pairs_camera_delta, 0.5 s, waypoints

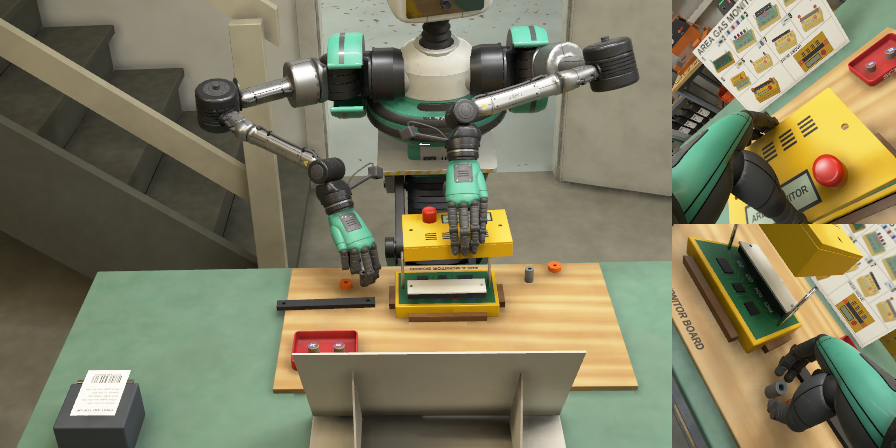R 56 100 1943, 7 86 51, 44 43 -78, 29, tips 15 25 124, 24 69 125, 6 69 126, -10 40 66, -21 39 60. L 228 15 1810, 6 85 53, 4 -53 85, 96, tips 16 23 118, 21 -109 122, 4 -108 124, -13 -108 121, -28 -103 103. Base. Camera 1151, -6 -85 -53

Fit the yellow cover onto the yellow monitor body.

R: position x=+1 y=+0 z=+0 rotation rx=-0.1 ry=+0.0 rz=+0.0 grip=+1 thumb thumb_x=+0 thumb_y=+0 thumb_z=+0 index index_x=+0 index_y=-1 index_z=+0 middle middle_x=+0 middle_y=+0 middle_z=+0 ring ring_x=+0 ring_y=+1 ring_z=+0 little little_x=+0 little_y=+0 little_z=+0 | L: position x=-18 y=+32 z=+24 rotation rx=-0.3 ry=+0.2 rz=+0.5 thumb thumb_x=-4 thumb_y=-10 thumb_z=+3 index index_x=+0 index_y=+12 index_z=+3 middle middle_x=+1 middle_y=+10 middle_z=+2 ring ring_x=+1 ring_y=+8 ring_z=+2 little little_x=+0 little_y=+0 little_z=+0 | base forward=+0 left=+0 turn_left=+0.0
